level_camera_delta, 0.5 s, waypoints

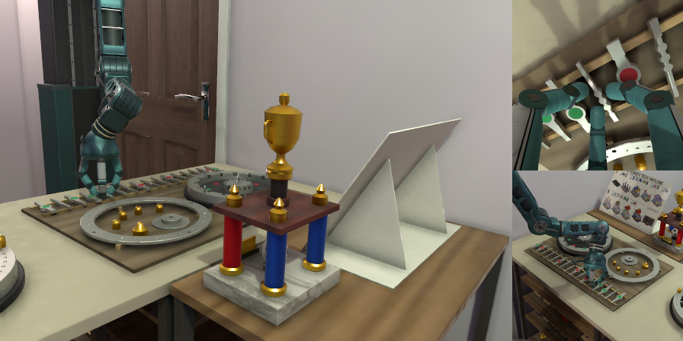R -384 325 1011, 0 100 0, 99 0 -14, 24, tips 0 -21 152, 17 10 152, -18 10 152. Base. Camera 353, 1 24 97, 100 -5 0

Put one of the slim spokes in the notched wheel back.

R500500500500500500490t500505500i494497500m503498500 B500500500
